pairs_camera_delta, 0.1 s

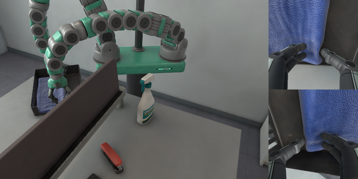R -463 -92 1371, 16 74 65, -95 29 -10, 36, tips 0 -27 145, 12 25 147, -12 26 147. L -395 54 1186, -5 80 60, 96 -12 24, 31, tips 0 25 146, 12 -23 146, -12 -23 147. Camera 814, 3 -79 -61

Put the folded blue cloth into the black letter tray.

R: position x=+0 y=-3 z=-2 rotation rx=+0.0 ry=+0.0 rz=+0.0 grip=+21 thumb thumb_x=+0 thumb_y=-10 thumb_z=+0 index index_x=+0 index_y=+11 index_z=+0 middle middle_x=+0 middle_y=+10 middle_z=+0 | L: position x=+0 y=-2 z=-2 grip=+27 thumb thumb_x=+0 thumb_y=+12 thumb_z=+0 index index_x=+0 index_y=-14 index_z=+0 middle middle_x=+0 middle_y=-13 middle_z=+0
